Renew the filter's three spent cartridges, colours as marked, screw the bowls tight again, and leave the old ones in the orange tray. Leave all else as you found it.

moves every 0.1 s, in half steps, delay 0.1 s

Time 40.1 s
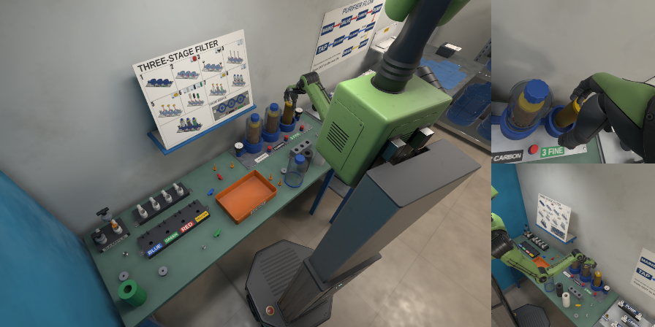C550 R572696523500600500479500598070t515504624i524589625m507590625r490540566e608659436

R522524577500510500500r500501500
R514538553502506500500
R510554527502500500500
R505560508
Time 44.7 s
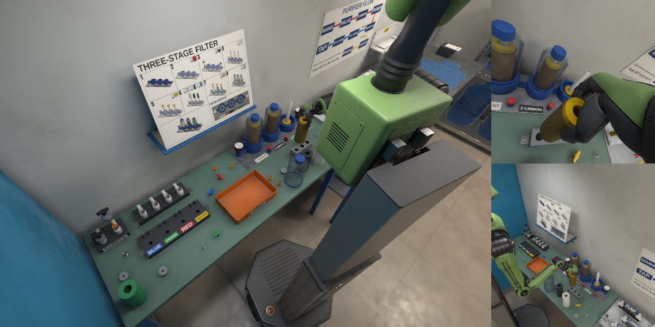C550 R584700481500600501475499597049t515514624i524578625m506578625r490542556e627673397

hold
R498500500
hold
hold
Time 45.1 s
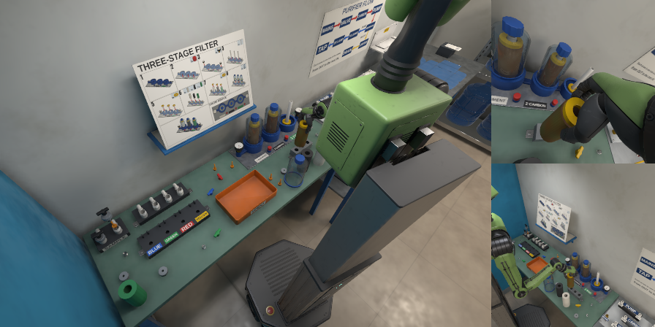C550 R584701480500600500474500597049t515514624i524578625m506578625r490542556e627673395

B498500506
B495500517
B491500531
R498498498 B488500544
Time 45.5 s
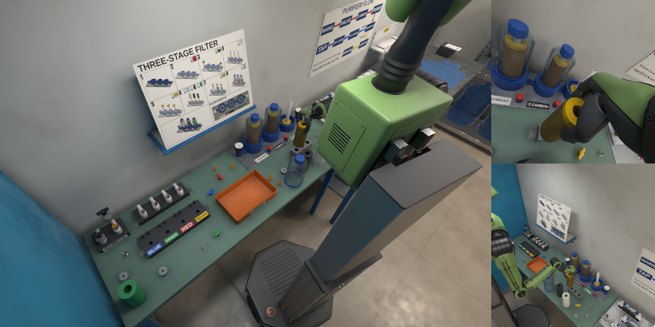C550 R580701478500600500470500595049t515514624i524578625m506578625r490542556e626673395

R498498498 B485499554
B482499563
R498500500500500500500 B480499570
B478498575
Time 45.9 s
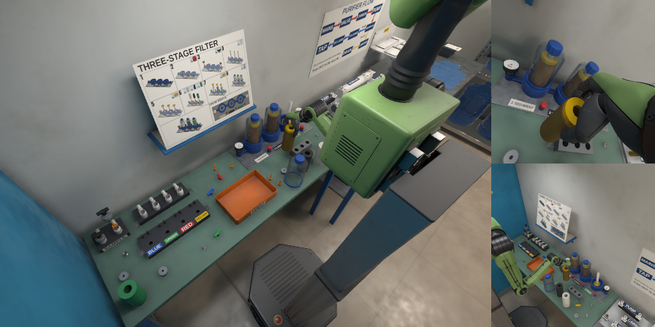C550 R561701469500600500454500589049t515514624i524578625m506578625r490542556e621673396

R500498498 B477498580
B477498580
R500498498 B477498578
B478498575
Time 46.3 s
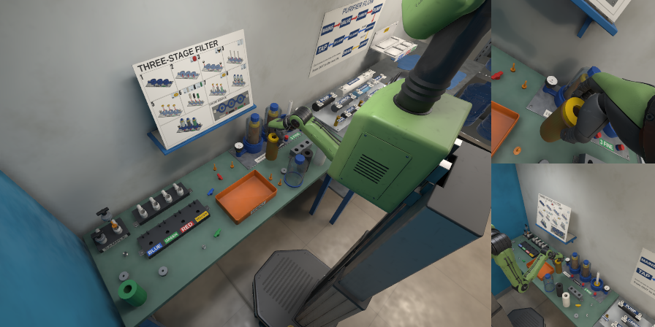C550 R540701451500600500434500576049t515514624i524578625m506578625r490542556e616673394

B479498570
B482499563
B484499554
R500500500 B487499544
